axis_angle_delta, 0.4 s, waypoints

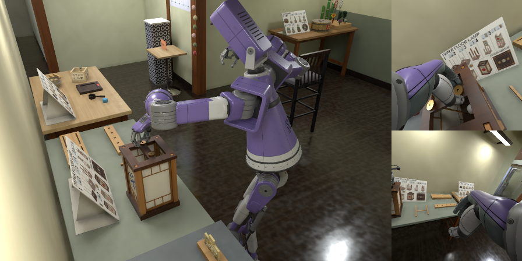R 288 -402 490, 17 38 -91, 95 19 26, 38, tips 15 20 124, 23 73 126, 6 73 125, -10 40 66. L 456 263 314, 1 -1 -100, -52 -86 1, 32, tips 15 -23 125, 24 -70 126, 6 -70 125, -10 -40 66. Base. Camera -284 1276 1095, 36 -78 -51, -91 -41 -2

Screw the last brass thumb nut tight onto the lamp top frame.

right position: 0.0 0.0 0.0; rotation: 0.94 0.09 0.33 0.1; gripper: 3.8; thumb: -0.1 0.0 0.0; ring: 0.0 0.0 0.0
left position: 0.0 -0.1 -0.1; rotation: 0.01 0.01 1.00 38.3; gripper: 2.0; thumb: 0.0 -0.6 0.0; index: 0.0 0.7 0.0; middle: 0.0 0.5 0.0; ring: 0.0 0.0 0.0
base: 0.0 0.0 0.0
